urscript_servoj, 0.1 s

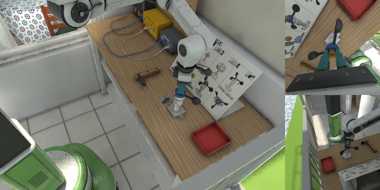R joints 3 86 106 105 -82 -75 129, 566 -343 165, 0 0 -100, -85 -52 0, 23. Torso joints 511. Base. Camera 8 -614 842, 47 42 -77, 67 -74 0
servoj([0.0483, 1.5082, 1.8566, 1.8341, -1.4339, -1.3128, 2.2579])
rq_move(192)
set_torso([0.511])
set_base([0.000, 0.000, 0.0000])

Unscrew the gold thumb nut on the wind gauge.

servoj([0.0388, 1.4840, 1.8289, 1.8369, -1.4176, -1.3457, 1.7744])
rq_move(255)
set_torso([0.513])
set_base([0.000, 0.000, 0.0002])
